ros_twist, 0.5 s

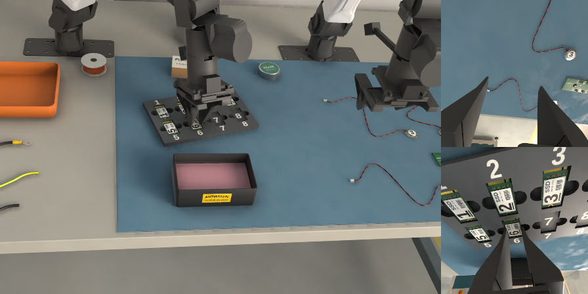R 337 -43 20, 33 9 -94, -28 96 -1, 21. L 397 297 113, 1 2 -100, 2 100 2, 75. Camera 1193 -210 748, -72 19 -67, 14 98 13

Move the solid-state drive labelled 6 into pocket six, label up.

right_twist: {linear: {x: 0.000, y: 0.000, z: 0.011}, angular: {x: 0.00, y: 0.00, z: 0.01}}
right_gripper: {position: 0.028}
left_twist: {linear: {x: 0.000, y: 0.000, z: 0.000}, angular: {x: 0.00, y: 0.00, z: 0.00}}
left_gripper: {position: 0.075}
